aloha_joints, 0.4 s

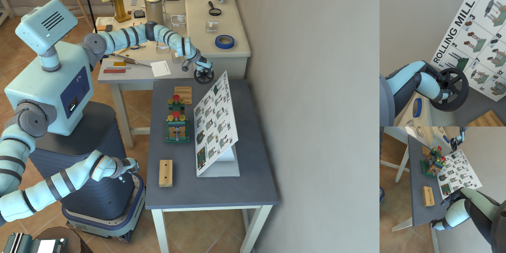R joints 43 88 -33 127 116 -63 5, 403 -236 223, 0 -1 -100, 51 86 0, 27, tips 12 12 105, 13 67 105, 5 37 62. L joints 62 69 -40 105 88 -118 93, 546 350 253, -9 23 -97, -95 -31 1, 13, tips 12 -21 104, 13 -56 105, 6 -38 52. Torso joints 250. Base. Camera 746 -714 1113, -16 64 -75, 97 25 0
[1.081, 1.201, -0.696, 1.829, 1.539, -2.063, 1.625, 0.16, 0.012, -0.021, 0.104, 0.013, -0.056, 0.105, 0.006, -0.038, 0.052, 0.754, 1.539, -0.570, 2.212, 2.028, -1.108, 0.095, 0.34, 0.012, 0.012, 0.105, 0.013, 0.067, 0.105, 0.005, 0.037, 0.062, 0.250, 0.000, 0.000, 0.000]

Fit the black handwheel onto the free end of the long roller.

[1.513, 0.845, -1.181, 1.621, 1.872, -2.524, 2.104, 0.00, 0.016, -0.046, 0.095, 0.016, -0.033, 0.096, 0.006, -0.037, 0.053, 0.752, 1.545, -0.565, 2.216, 2.032, -1.104, 0.093, 0.34, 0.012, 0.011, 0.105, 0.013, 0.067, 0.105, 0.005, 0.037, 0.063, 0.250, 0.000, 0.000, 0.000]
